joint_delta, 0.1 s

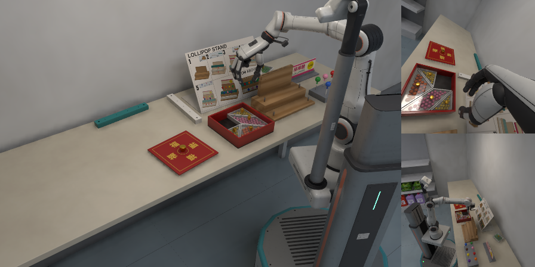R joints -28 0 103 17 76 -100, 426 346 198, -1 2 -100, -5 100 2, 43, tips 22 34 177, 34 98 178, 8 98 178, -14 57 94, -30 56 83. Torso joints 387. Base. Camera -1148 765 1045, 80 -10 -58, -12 -99 1

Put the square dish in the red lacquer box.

R541504467480492573499t500500500m500500500r500500500l500499501 B500500500
